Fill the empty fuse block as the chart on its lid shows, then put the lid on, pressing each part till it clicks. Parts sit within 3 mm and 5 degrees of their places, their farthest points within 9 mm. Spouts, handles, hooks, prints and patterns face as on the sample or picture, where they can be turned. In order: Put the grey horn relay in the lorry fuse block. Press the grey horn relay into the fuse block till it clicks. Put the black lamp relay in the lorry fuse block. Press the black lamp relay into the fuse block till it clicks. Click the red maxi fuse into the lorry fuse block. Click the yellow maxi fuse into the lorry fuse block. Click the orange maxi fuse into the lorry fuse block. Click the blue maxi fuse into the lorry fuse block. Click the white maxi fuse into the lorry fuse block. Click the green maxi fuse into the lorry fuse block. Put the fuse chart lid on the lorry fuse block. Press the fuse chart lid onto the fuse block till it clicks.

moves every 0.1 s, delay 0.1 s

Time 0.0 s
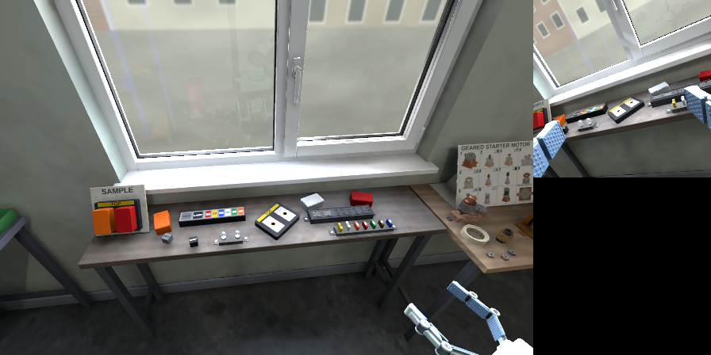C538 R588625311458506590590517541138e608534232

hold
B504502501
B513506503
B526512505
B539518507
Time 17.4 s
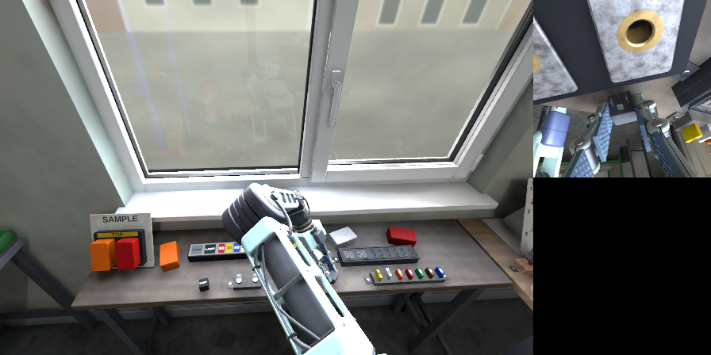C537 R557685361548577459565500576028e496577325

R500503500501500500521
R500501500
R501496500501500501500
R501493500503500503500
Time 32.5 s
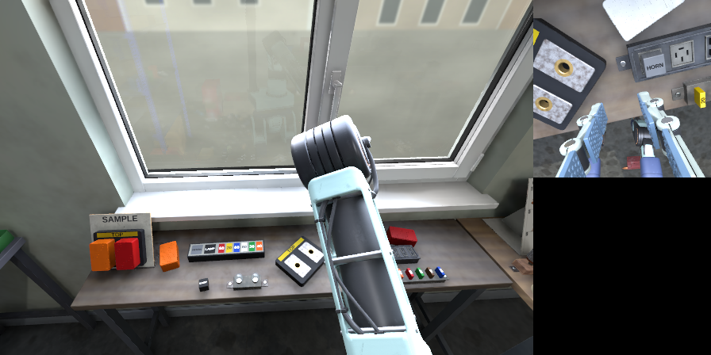C538 R560663369501599486600500508043e520538317

R448500483508499502500
R449500482508499502500
R448499482508498502500
R449499483508498501500
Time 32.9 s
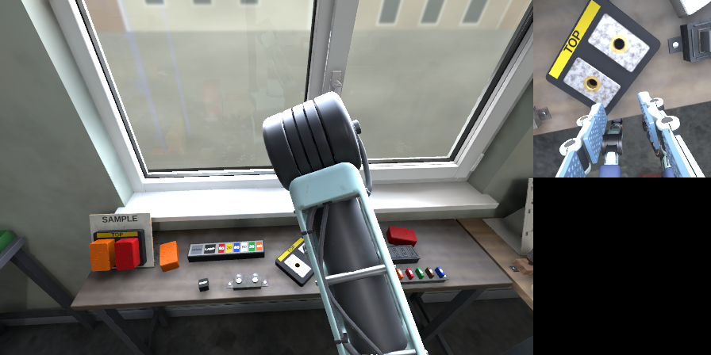C538 R537662361499600499599501511043e511528304

R449500483508498501500
R447500482508498502500
R449499483508498502500
R449499483508498502500
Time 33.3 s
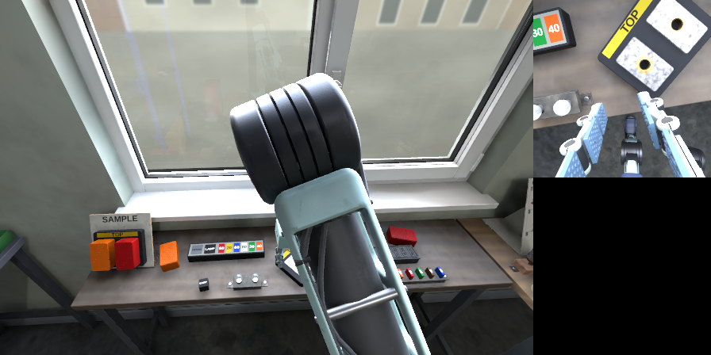C538 R512662353497599513599501515043e505522291

R449500483508498502500
R447500482509498502500
R448499482509498502500
R448499481508498502500e475501471
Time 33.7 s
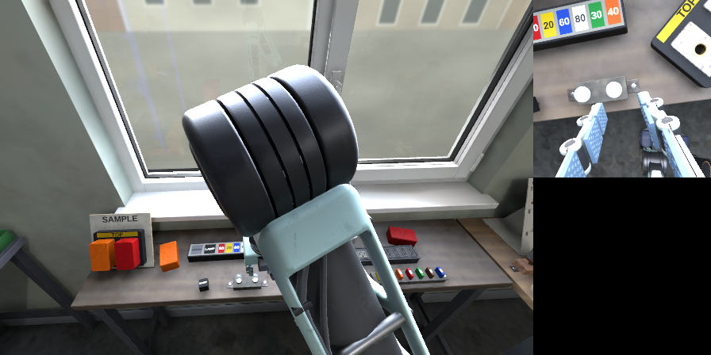C538 R493662347495597525598501517043e499519281

R448499481508498502500e469505466
R449500482508498501500
R450499483508498501500
R454499484507498502500e475511465
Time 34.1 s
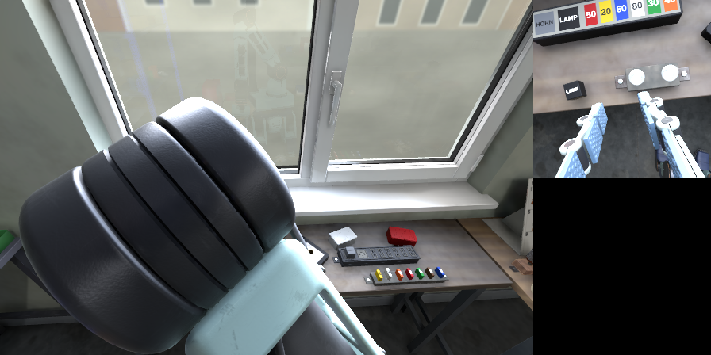C538 R471662340492593536598500520043e485523266

R460499486506498502500e478512467
R471499490505499501500
R479500493504499501500
R489500496
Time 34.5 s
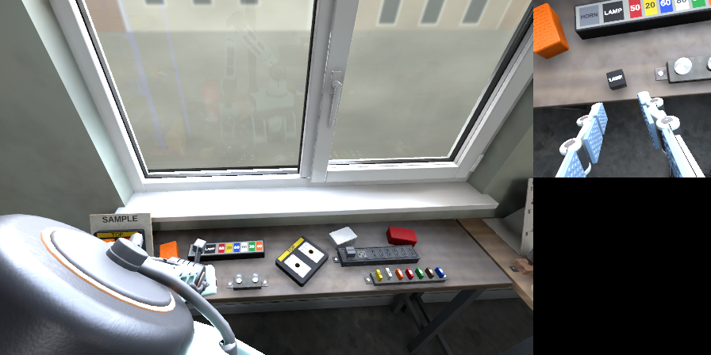C538 R456661335490589544597500522043e477527253

hold
hold
hold
R500504505
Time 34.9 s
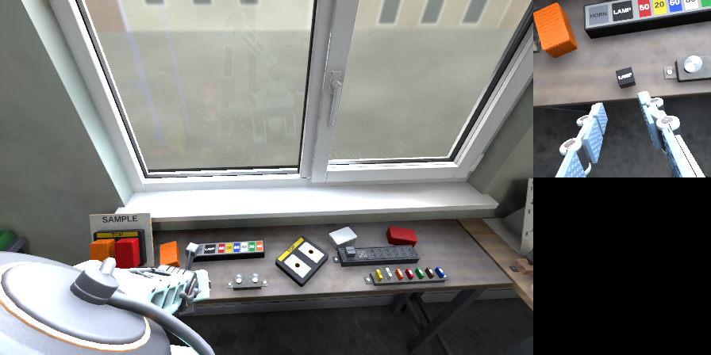C538 R454661334489589545597500523043e477527253

R500510510
R500518518
R499524524
R499527527500500500500
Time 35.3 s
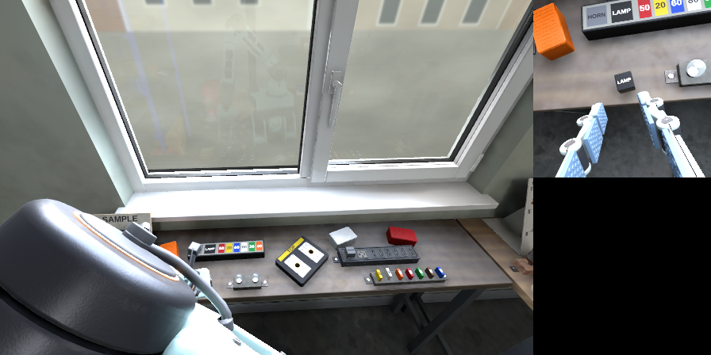C538 R454669341490589545597500523043e479529270

R498526524
R498523516
R498521510e505514530
R499517506e506511525
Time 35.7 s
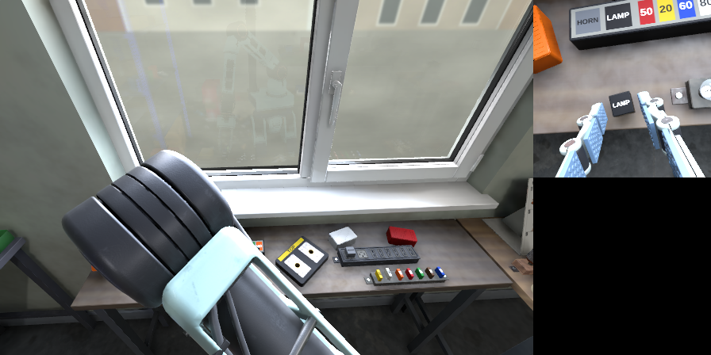C538 R454678348490589545597500523043e480537286

R499513503e505508519
R499506501e504504511
Re502501504
hold
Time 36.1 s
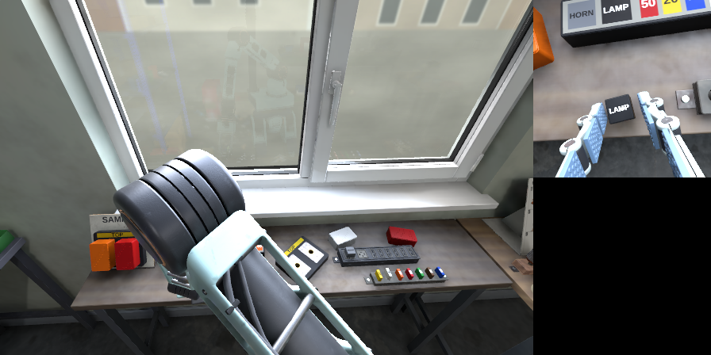C538 R453683349489589545597500523043e482539291

R500500500
R500500500500500500460
R500500500500500500460
R500500500500500500460
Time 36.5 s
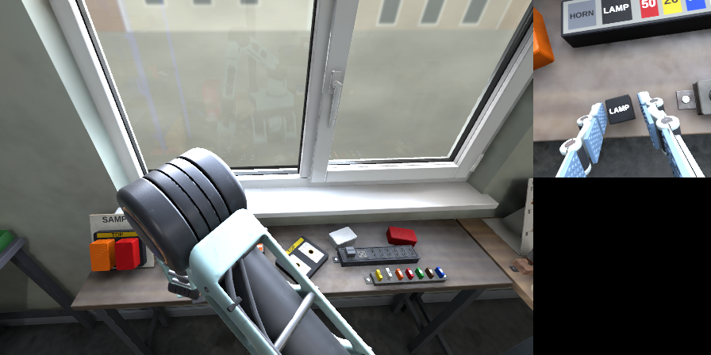C538 R453683349489589545597500523029e482539291

hold
hold
hold
R501499500
R501494500
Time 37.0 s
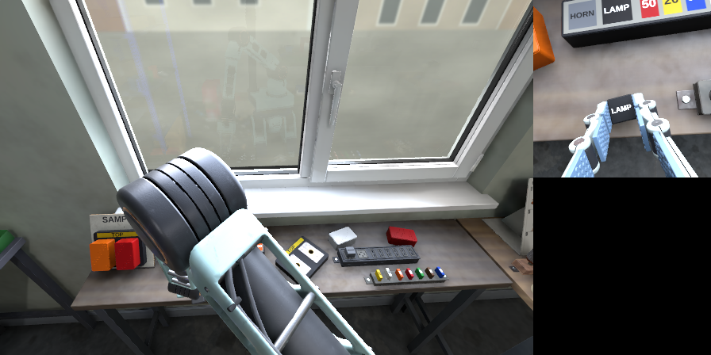C538 R453683349489589545597500523028e482539291

R500487500
R500479499
R501474499500500499500
R503469500e478492443
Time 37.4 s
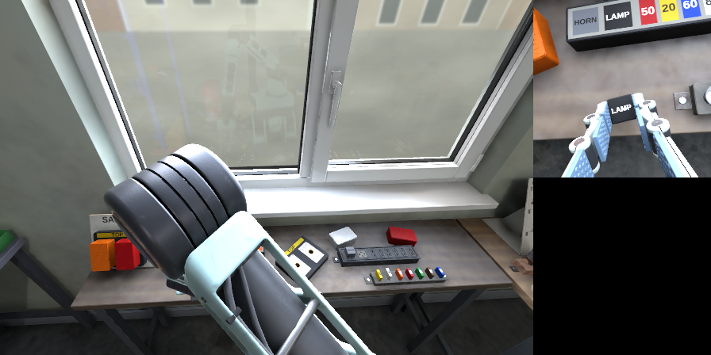C538 R454675349490589544597500523028e480534282

R507463501500500500500e480494439
R519462503500501500500e497488458
R535471507e519479492
R544482511500502500500e537473521
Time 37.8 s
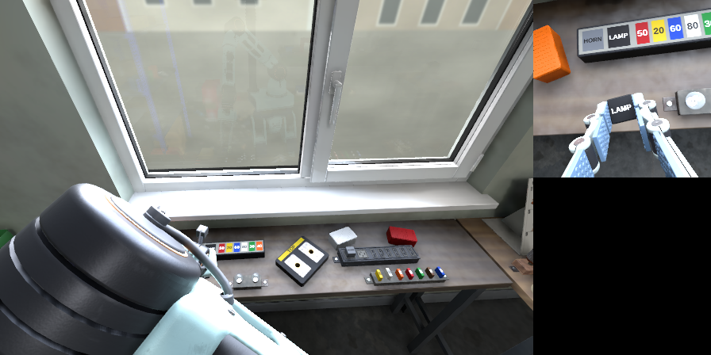C537 R462660351490589544597500523028e480527266

R542493511500502500500e546475536
R538499509500502499500e549481539
R537501507e548486536
R543499509500502500500e549489532
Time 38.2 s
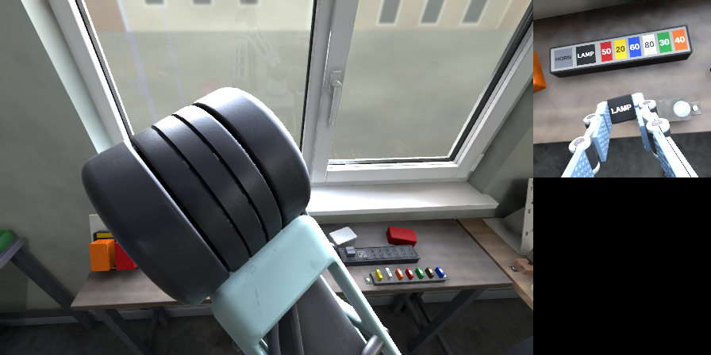C538 R476658354491589545598500520028e501519282

R550499511500502500500
R555500512500502500500
R555500512499502500500
R555500511499502499500
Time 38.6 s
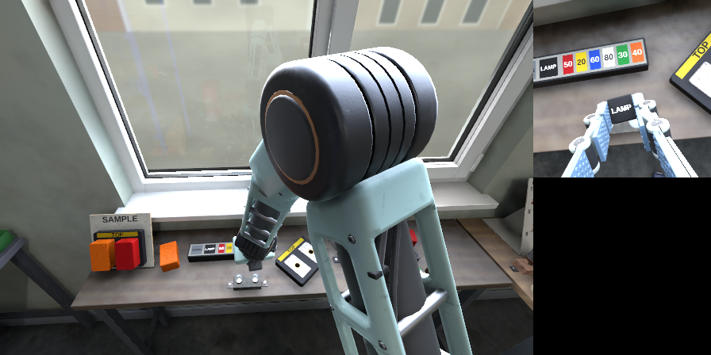C538 R499658358492589544598500518028e522516292

R556500511500503499500
R555500511
R555500511500502499500
R555500510499503499500
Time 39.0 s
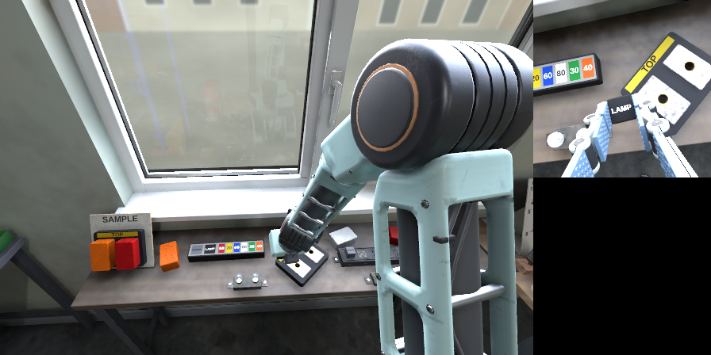C538 R523658363494589544599500515028e539516295

R553500510
R554500511500502500500
R555500511501502500500
R554500510500503499500
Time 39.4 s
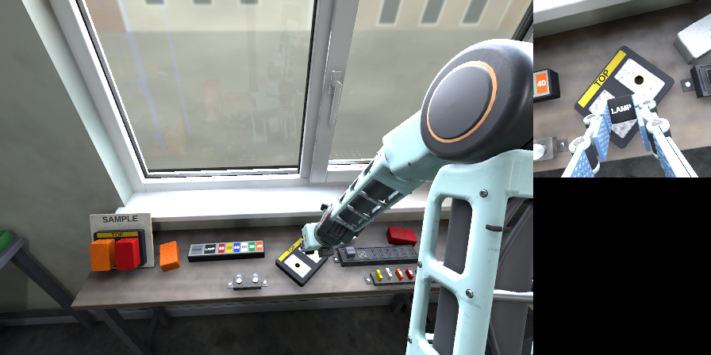C538 R543658367495590544599500512028e556517295

R552499510
R553499510500502500500
R553500510500502500500
R553501510500503500500
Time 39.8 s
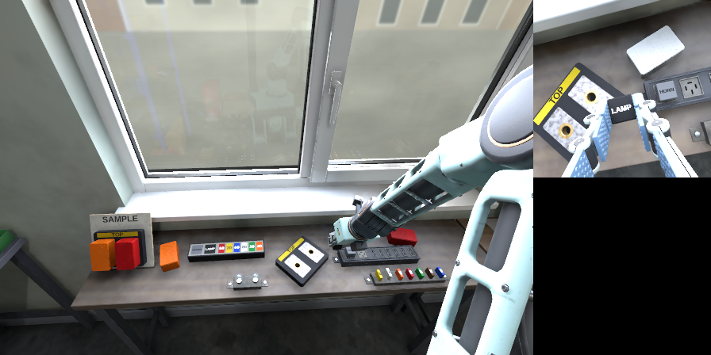C538 R568658371496590544600500509028e569520293

R551504510
R543511509500502499500
R535519507
R522525504
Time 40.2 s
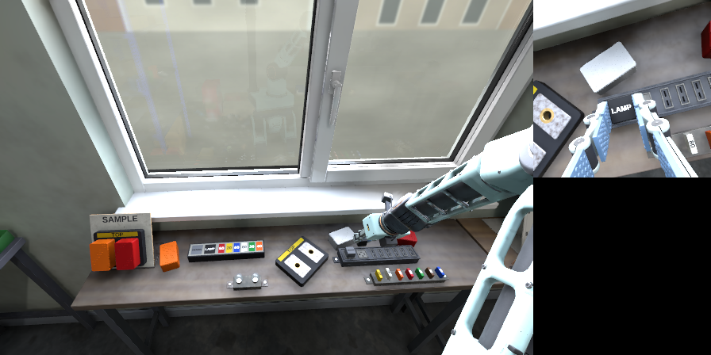C538 R587663375497590544600500506028e580527295

R512526502
R504521501
R501515500
R500507500
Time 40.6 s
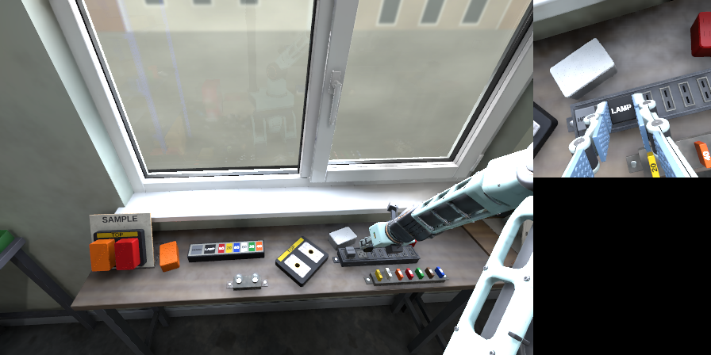C538 R590671376498590544600500506028e586534298

hold
hold
hold
hold
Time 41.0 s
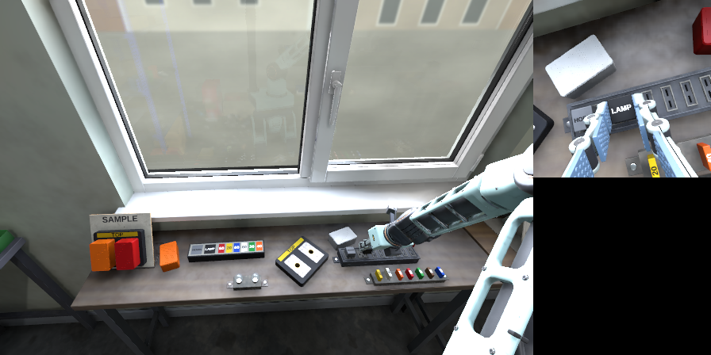C538 R590672376498590544600499506028e586534299

R497501500
R495502501
R495504501
R498505501
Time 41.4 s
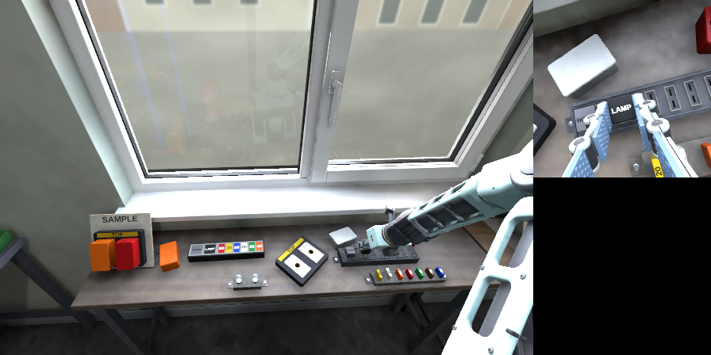C538 R589673376498590544600499506028e586535300

R499503500501500501500
hold
hold
hold
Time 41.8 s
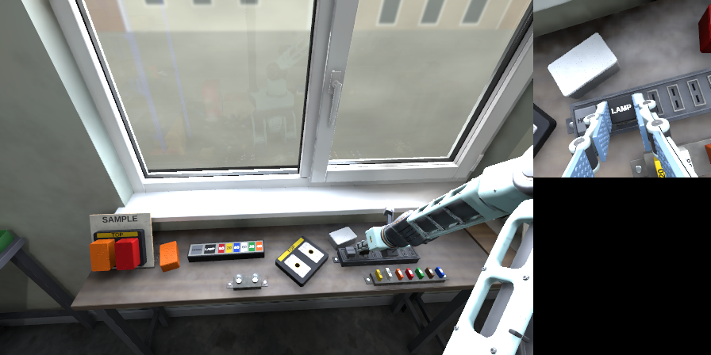C538 R589674376497589545600500506028e588536299

R500501500
hold
R500503500
R500505500
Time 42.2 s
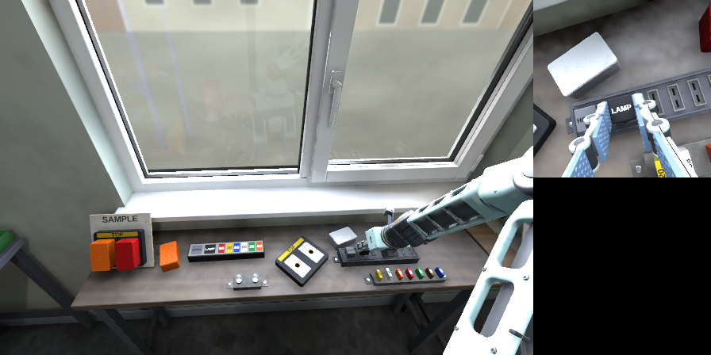C538 R589675376497589545600500506028e588536300

R500508500
R501510500
R500510499
hold
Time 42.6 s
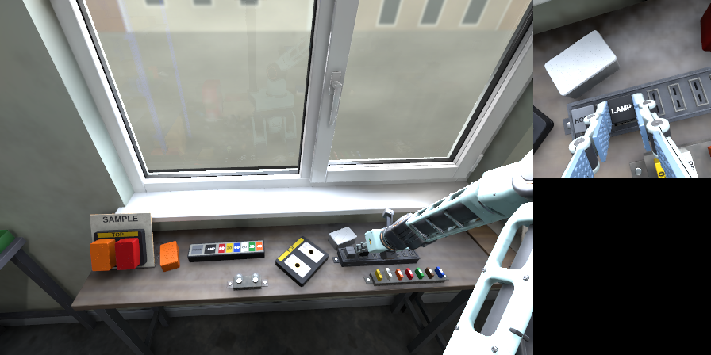C537 R589677376497589545600500506028e590538300

R500504500
R500502500
R500501500
hold
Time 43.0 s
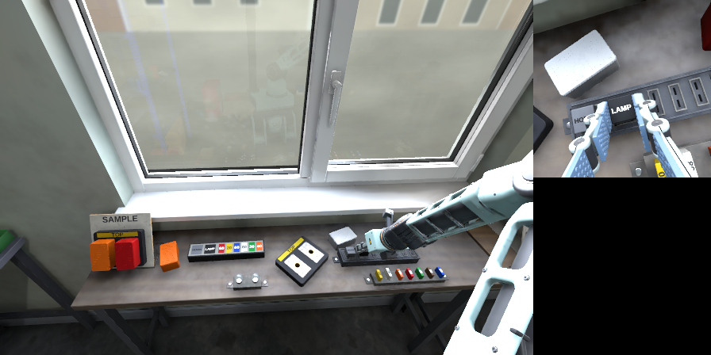C538 R589677376497589545600500506028e589538300

hold
R500501499499500500510
R500501499499500500506
R500501500
hold
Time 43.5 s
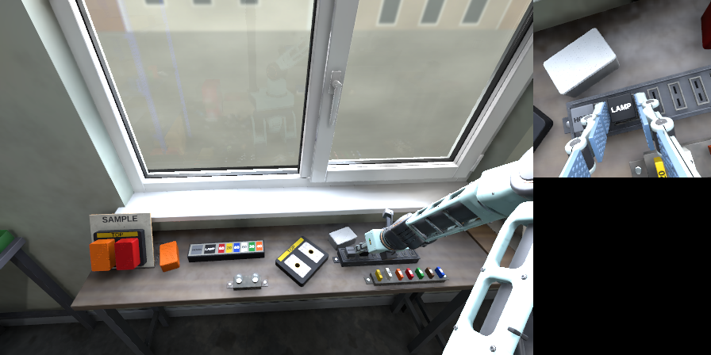C538 R589677376497590544600500506034e589538300

R500497500
R500490500
R500486501501500500500
R500486503502500500500
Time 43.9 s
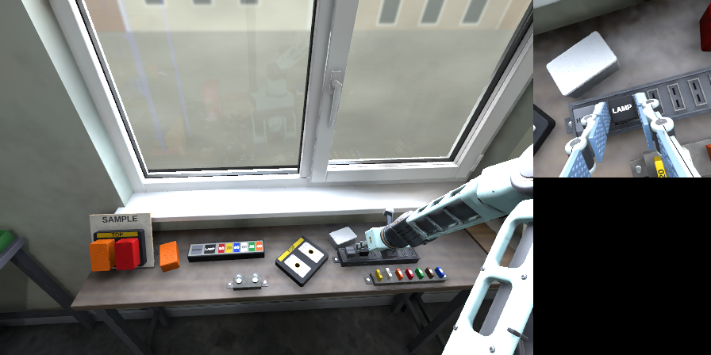C538 R589673376497589545600500506034e587535299

R500490503
hold
hold
R500500500
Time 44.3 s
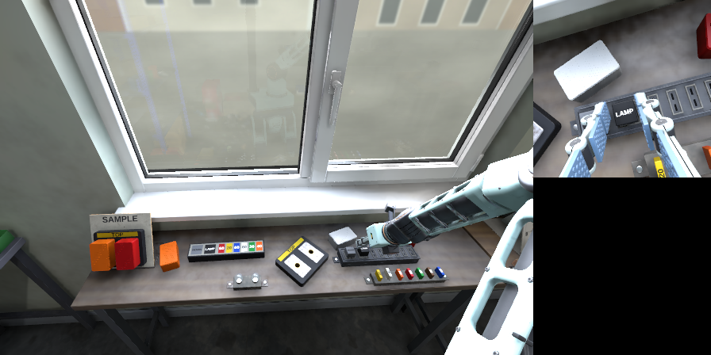C538 R589671377497589546600500506034e587534298

hold
R500500500500500500466
hold
hold
hold
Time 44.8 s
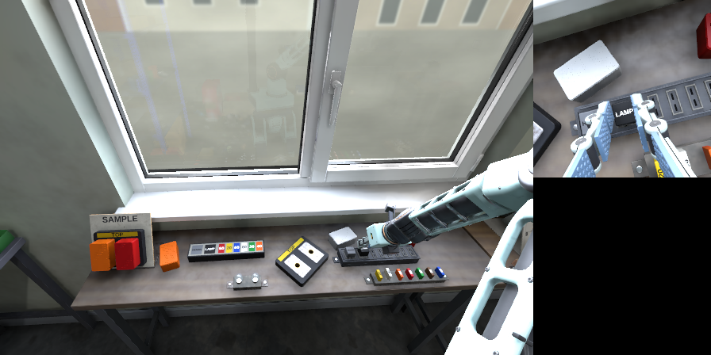C538 R589671377497589546600500506013e587534298

hold
hold
R500501500
R500504500
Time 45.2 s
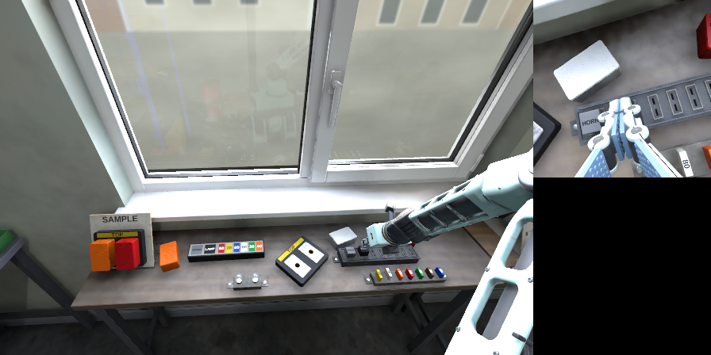C538 R589671377497589546600500506000e587534298

R500507500
R500508500
R500508500
R500510500
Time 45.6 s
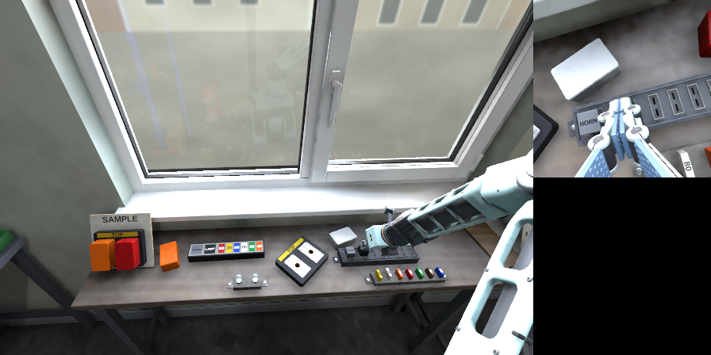C537 R589673378498589546600500506000e588536299

R500514500
R500516500
R500519499
R500521499
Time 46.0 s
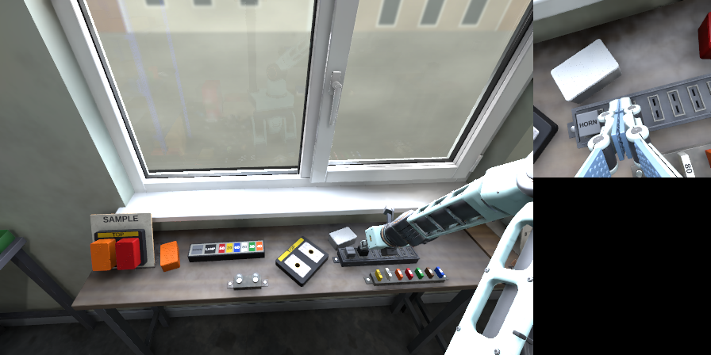C537 R589673379498588547600499506000e589537300

R500524498
R500525499
R500525500
hold
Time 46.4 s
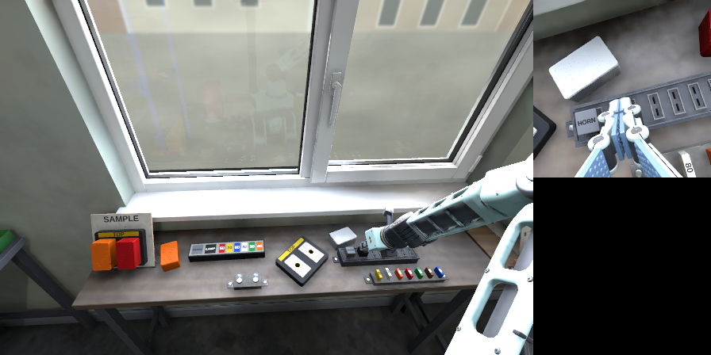C537 R589674379498588547600499506000e590538301

R500521501
R501504503499500500500
hold
hold
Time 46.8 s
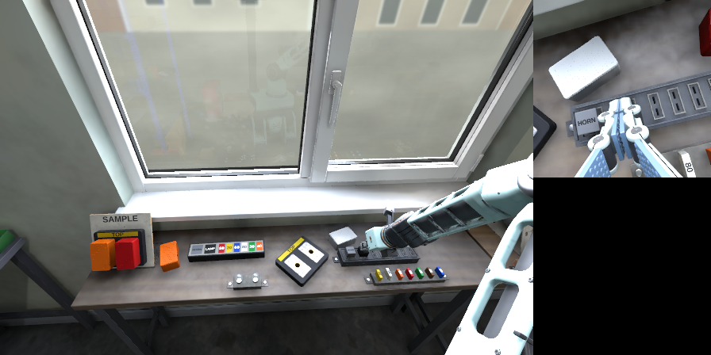C538 R589674377498589546600499506000e589536299

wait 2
R500503501
R500502501
R500501500
R500500500500500500520
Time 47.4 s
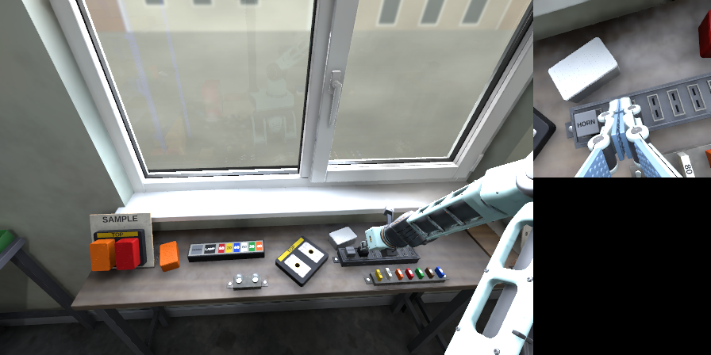C538 R589674377498588547600499506000e589536299

R502496499
R504491498
R516491491
R529495482
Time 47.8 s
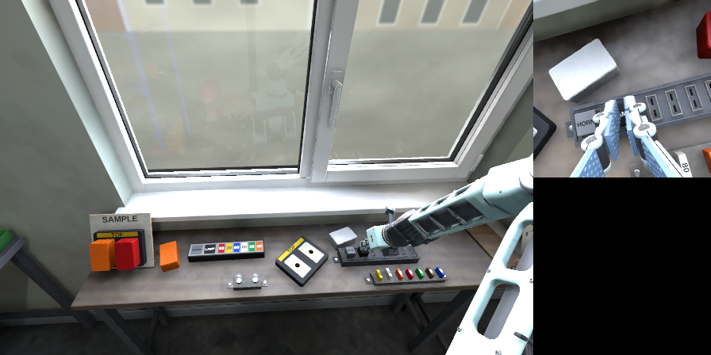C538 R592671376498588547600499506020e590534296

R539500476
R545502473
R545504472
R546505471
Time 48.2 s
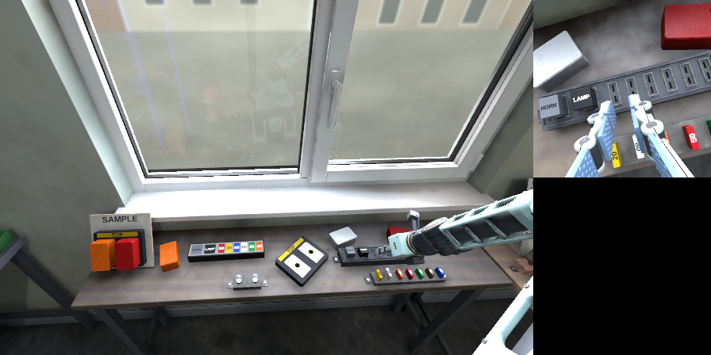C538 R607671366498588547600499506020e601536284

R540508476
R531513482
R518516490
R506517496
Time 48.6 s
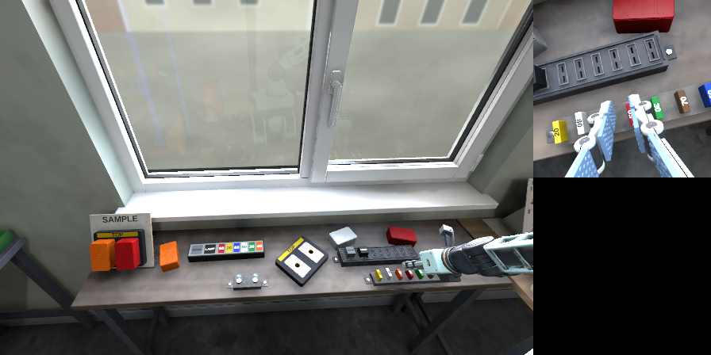C538 R622676357497588547600500506020e610542276

R501516500500500500500
R500514500
R500509499
hold
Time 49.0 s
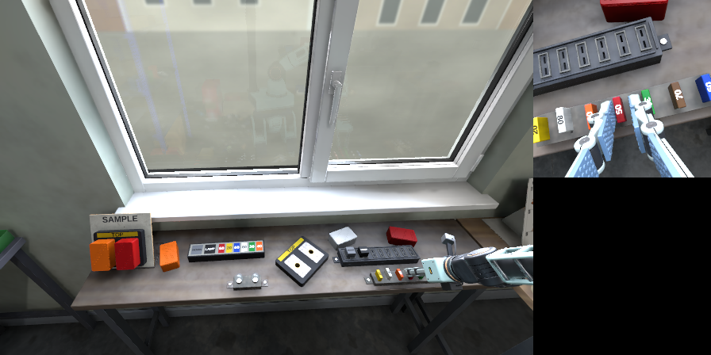C538 R623682356497588547600500506020e612547276

hold
R498499501
R496499501
R497499501
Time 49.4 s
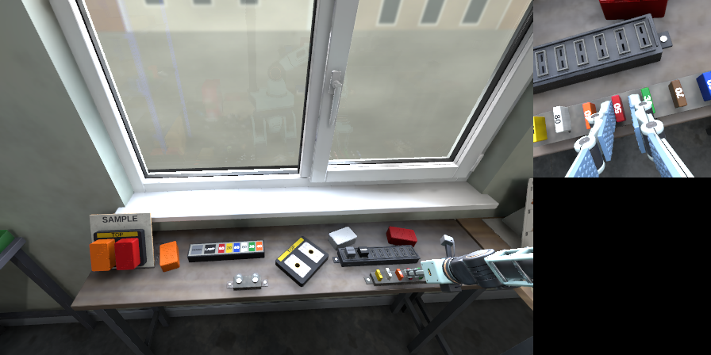C538 R622682356497588547600500506020e612546277

hold
hold
hold
R500500500500500500480
hold
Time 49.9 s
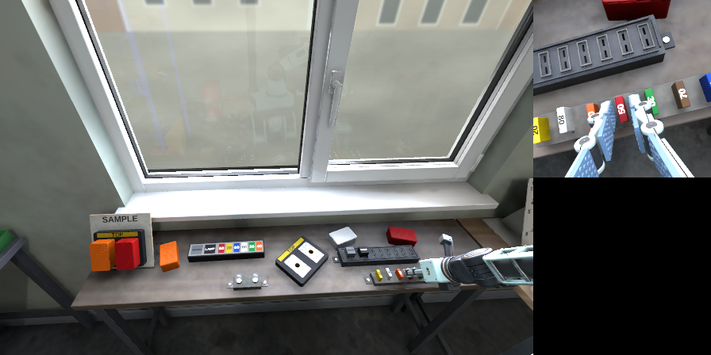C538 R622682357497588547600500506020e612546277

hold
hold
hold
hold
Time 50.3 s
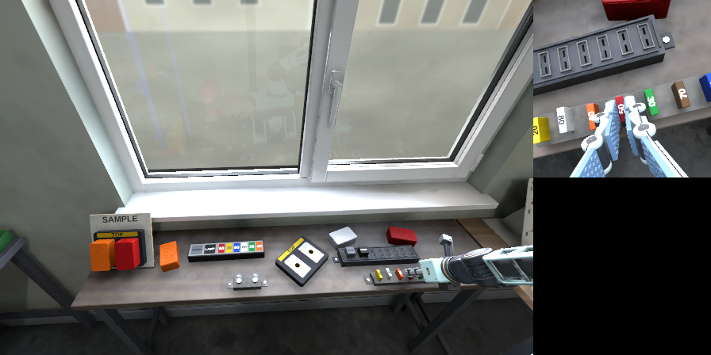C538 R622682357497588547600500506008e612546277

R500496500
R500490500
R499481500
R498471501
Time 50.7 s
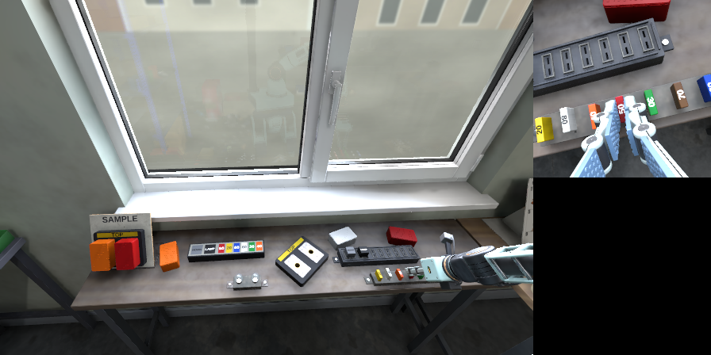C538 R622678356497588547600500506008e610543276

R491470508
R476479521
R465489532
R459496537500500500500
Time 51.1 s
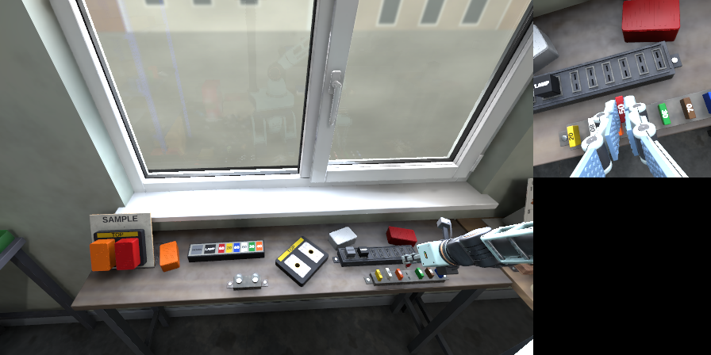C538 R613668364497588547600500506008e601535282

R461502534
R469508527
R479513518501500500500
R490515508
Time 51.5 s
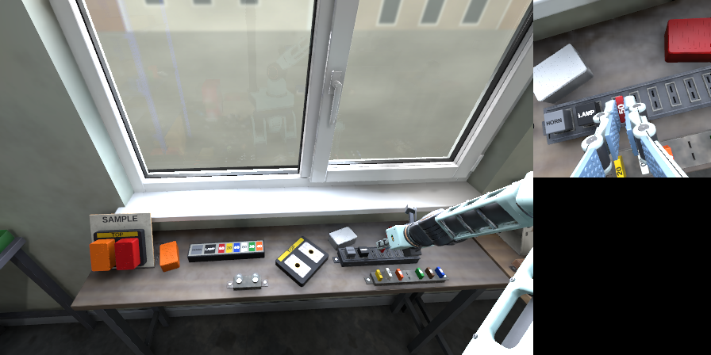C538 R600672376497588547600500506008e593536294

R498512502
hold
R501501500
hold
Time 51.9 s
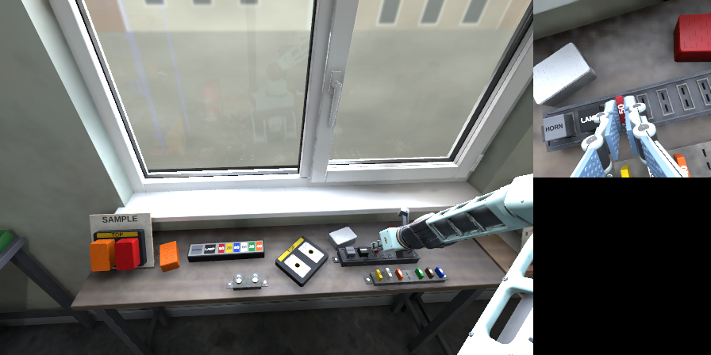C538 R599674377497588547600500506008e595539295

hold
R500501500
R499503500
R499505500
R500507500
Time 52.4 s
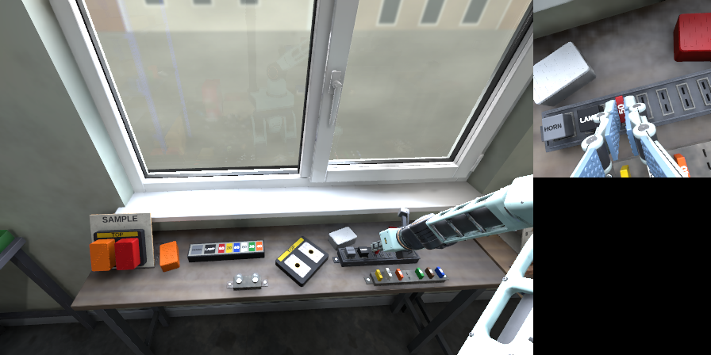C538 R599675377497588547600500506008e596540295

R500510500
R500512500
R500515500
R501518500
